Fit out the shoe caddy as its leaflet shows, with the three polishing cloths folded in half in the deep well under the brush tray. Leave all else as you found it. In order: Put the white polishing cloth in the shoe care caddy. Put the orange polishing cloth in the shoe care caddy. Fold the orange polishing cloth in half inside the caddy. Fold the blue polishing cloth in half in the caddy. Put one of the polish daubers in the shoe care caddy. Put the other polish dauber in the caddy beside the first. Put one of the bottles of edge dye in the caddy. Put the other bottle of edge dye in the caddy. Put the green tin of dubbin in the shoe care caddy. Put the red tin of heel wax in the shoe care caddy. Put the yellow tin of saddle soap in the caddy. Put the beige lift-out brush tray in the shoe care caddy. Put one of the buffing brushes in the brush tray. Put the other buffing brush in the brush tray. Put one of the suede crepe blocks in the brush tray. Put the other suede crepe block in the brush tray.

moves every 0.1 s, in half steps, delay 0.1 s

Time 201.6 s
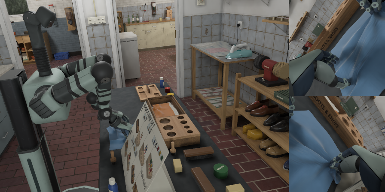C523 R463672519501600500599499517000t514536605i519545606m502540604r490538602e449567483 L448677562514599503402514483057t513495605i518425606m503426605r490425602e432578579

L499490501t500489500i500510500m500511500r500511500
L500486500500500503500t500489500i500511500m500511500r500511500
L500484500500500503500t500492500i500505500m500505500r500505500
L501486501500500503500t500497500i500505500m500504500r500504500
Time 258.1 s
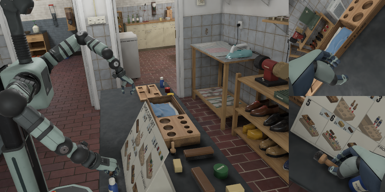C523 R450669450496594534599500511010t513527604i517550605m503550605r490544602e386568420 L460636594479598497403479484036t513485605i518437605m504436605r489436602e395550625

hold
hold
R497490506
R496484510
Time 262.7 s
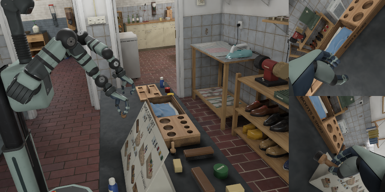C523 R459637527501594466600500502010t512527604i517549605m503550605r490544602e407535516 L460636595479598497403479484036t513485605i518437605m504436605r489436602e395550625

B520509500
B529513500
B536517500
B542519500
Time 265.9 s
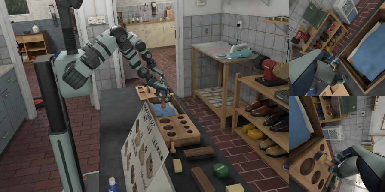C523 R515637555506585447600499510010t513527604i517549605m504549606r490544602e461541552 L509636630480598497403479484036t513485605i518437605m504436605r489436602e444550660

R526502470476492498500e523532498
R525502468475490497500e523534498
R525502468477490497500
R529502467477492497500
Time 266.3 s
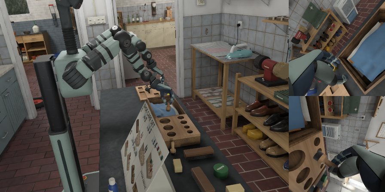C523 R522637548512571431598500517010t513527604i517549605m504549606r490544602e465547551 L509636630479598497403479484036t513485605i518437605m504436605r489436602e444550660

R531504465479492495500
R532504464480492497500
R533504463482490498500
R532504461482490498500
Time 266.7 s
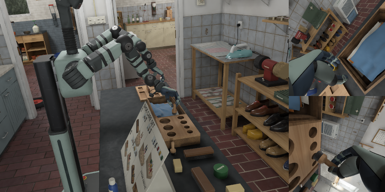C523 R529638541518561423597500522010t513527604i517549605m504549606r490544602e467552553 L509636630479598497403479484036t513485605i518437605m504436605r489436602e444550660

R532506461483492497500
R533506463483492497500
R532506464483492497500
R526510470486492497500
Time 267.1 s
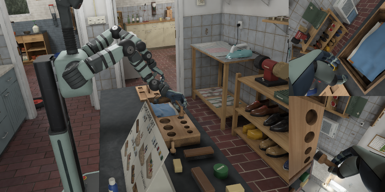C523 R537639533524549416596502529010t513527604i517549605m504549606r490544602e470557553 L509636630479598497403479484036t513485605i518437605m504436605r489436602e444550660

R519512476490494498500
R510518485493496498500
R503520492
R499520499
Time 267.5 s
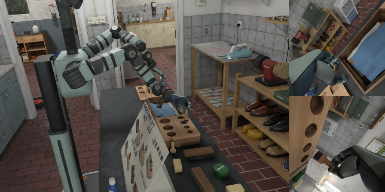C523 R542642527529541413594503533010t513527604i517549605m504549606r490544602e472563552 L509636630479598497403479484036t513485605i518437605m504436605r489436602e444550660

R499516499
R499512499
R497508500
R497502500
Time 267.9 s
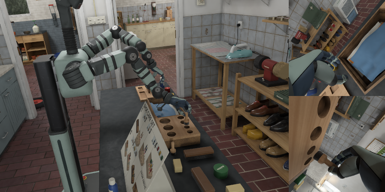C523 R543646527529541413594503533010t513527604i517549605m504549606r490544602e473567552 L509636630479598497403479484036t513485605i518437605m504436605r489436602e444550660

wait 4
R496498498
Rt502517494i500491497
hold
hold
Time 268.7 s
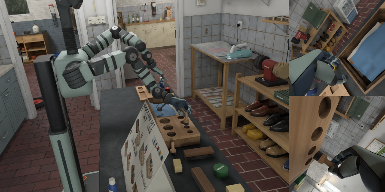C523 R542646527529541413594503533010t513527604i517549605m504549606r490544602e473567553 L509636630479598497403479484036t513485605i518437605m504436605r489436602e444550660

R499500499
R500502500
R500506500
R499508501
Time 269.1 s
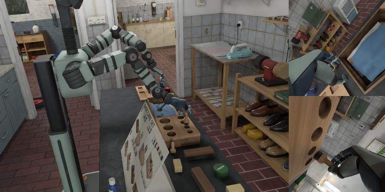C523 R543646528529541414594503533010t513527604i518549605m504549606r490544602e473567553 L509636630479598497403479484036t513485605i518437605m504436605r489436602e444550660

R497510500
R499510499
R499510499
R499508499
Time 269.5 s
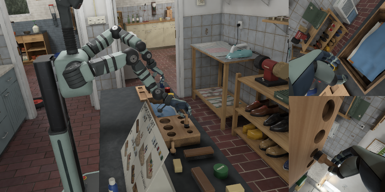C523 R543649528529541413594503533010t513527604i518549605m504549606r490544602e473570553 L509636630479598497403479484036t513485605i518437605m504436605r489436602e444550660

R496508498
R496510498
R499508499
R499504499
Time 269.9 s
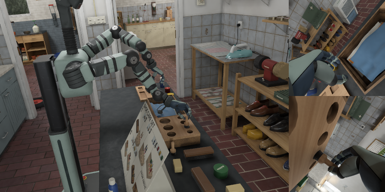C523 R543651528529541414594503533010t513527604i518549605m504549606r490544602e473572553 L509636630479598497403479484036t513485605i518437605m504436605r489436602e444550660

hold
hold
hold
R497500500
R499502499
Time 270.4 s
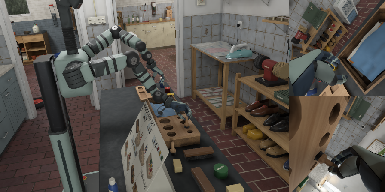C523 R543652528529541414594503533010t513527604i518549605m504549606r490544602e473572553 L509636630479598497403479484036t513485605i518437605m504436605r489436602e444550660

R499504499
R499506499
R497508500
R496506498
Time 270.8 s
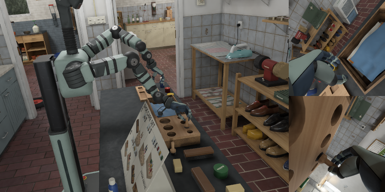C523 R543653528529541414594503533010t513527604i518549605m504549606r490544602e473574553 L509636630479598497403479484036t513485605i518437605m504436605r489436602e444550660

R497504497
R499504499
hold
hold
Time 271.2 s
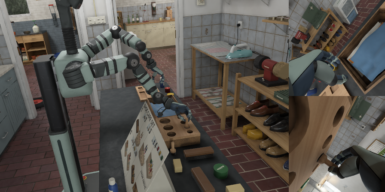C523 R543654528529541413594503533009t513527604i518549605m504549606r490544602e474575553 L509636630480598497403479484036t513485605i518437605m504436605r489436602e444550660

hold
Rt501508498i500495499m500496498
Rt501500500i500501500m500499500
Rt500499500m500501500r500501500
hold
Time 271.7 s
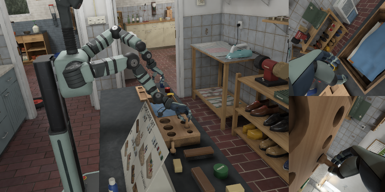C523 R543654528529541413594503533011t513526605i518549606m504549606r490544602e474575553 L509636630480598497403479484036t513485605i518437605m504436605r489436602e444550660

Rt500500499i500501500m500501500r500502500
Rt500499500i500502500m500501500r500502500
Rt500496500i500506500m500506500r500505500
Rt500493500i500510499m500510499r499516501
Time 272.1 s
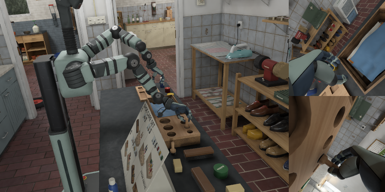C523 R543654528529541414594503533014t513524604i518551606m504551606r490545601e474575553 L509636630479598497403479484036t513485605i518437605m504436605r489436602e444550660

Rt500492500i500510500m500510499r500516500
Rt500495500i500506500r500519499
Rr501510499
Rr500502500
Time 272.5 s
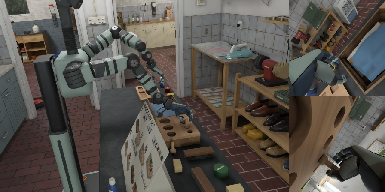C523 R543655528529541414594503533031t512517604i518561605m504561605r489561602e474575553 L509636630479598497403479484036t513485605i518437605m504436605r489436602e444550660

Rr500497501
hold
hold
Rr500499500
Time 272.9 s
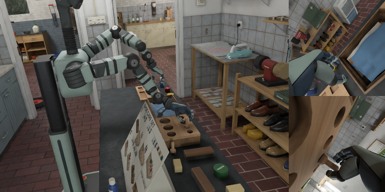C523 R543654528529541414594503533033t512517604i518561605m504562605r490564602e474575553 L509636630479598497403479484036t513485605i518437605m504436605r489436602e444550660

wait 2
R496496501
R496492504
R494486508e502494496
R493482513501502501500e503490492
R490474512506506500500e503480486
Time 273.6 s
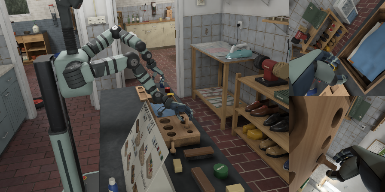C523 R543654529529541414594503533033t512517604i518561605m504562605r490562602e473574553 L509636630479598497403479484036t513485605i518437605m504436605r489436602e444550660

R488470511508508500500e502476487
R489470505513512502500
R489470503516516502500
R489466500517518500500
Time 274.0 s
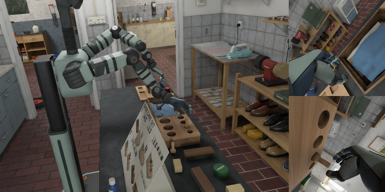C523 R540648531523547415596502527033t512516604i518561605m504562605r490562602e474568550 L509636630479598497404479484036t513485605i518437605m504436605r489436602e444550660

R489468500517516500500
R490472498517514500500
R492478497514512500500
R492484497508510500500
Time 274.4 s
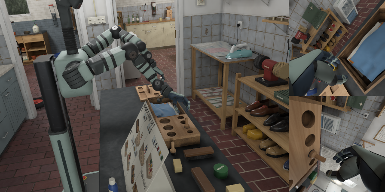C523 R538641532513558419599500515033t512517604i518561605m504562605r490562602e473560547 L509636630479598497403479484036t513485605i518437605m504436605r489436602e444550660

R494488500506506500500
R496494498
hold
hold
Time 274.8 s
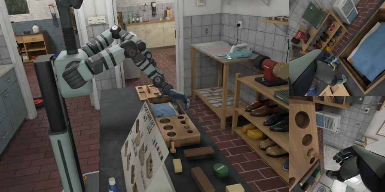C523 R537639532508562422599500511033t512517604i518561605m504562605r490562602e473557545 L509636630479598497403479484036t513485605i518437605m504436605r489436602e444550660

hold
R497498497501504499500
R496496493504508499500
R495496489509512497500
R492494483510518496500
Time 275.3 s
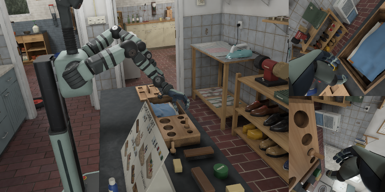C523 R537639531507563422600499508033t512517604i518561605m504562605r490562602e473557545 L509636630479598497403479484036t513485605i518437605m504436605r489436602e444550660

R491492479513524496500
R491492476516526493500
R491492473516526493500
R489492471517528495500
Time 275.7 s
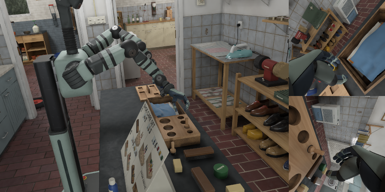C523 R535638527497570429600496491033t512517604i518561605m504562605r490562602e474556541 L509636630479598497403479484036t513485605i518437605m504436605r489436602e444550660

R488492473517528495500
R489492474516528493500
R489492474516528493500e499492490
R488492473517528495500e496488496
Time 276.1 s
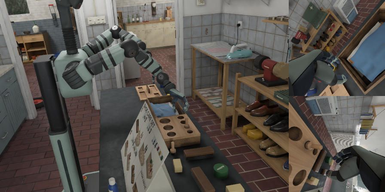C523 R533637522486579440595494470033t512517604i518561605m504562605r490562602e474555536 L509636630479598497403479484036t513485605i518437605m504436605r489436602e444550660

R488492473517528495500e496488490
R488492473517528495500
R488492473516528493500
R488494473516528493500
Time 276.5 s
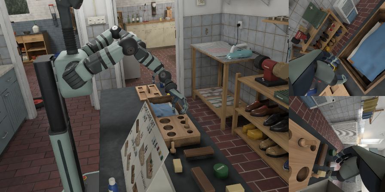C523 R531636516478587455586496450033t512517604i518561605m504562605r490562602e474551532 L509636630479598497403479484036t513485605i518437605m504436605r489436602e444550660

R488494473516528493500
R488494476513528493500
R488498476510528490500e502500487
R488502476509528489500e500500494
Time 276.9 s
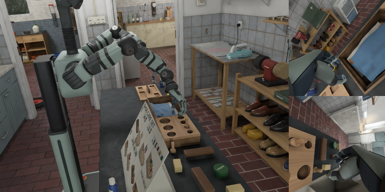C523 R529635511475592470573498432033t512517604i518561605m504562605r490562602e474550526 L509636630479598497403479484036t513485605i518437605m504436605r489436602e444550660

R487504474506530489500
R485506476503530489500
R486506477503530489500e504510496
R486506477505530487500e503504500
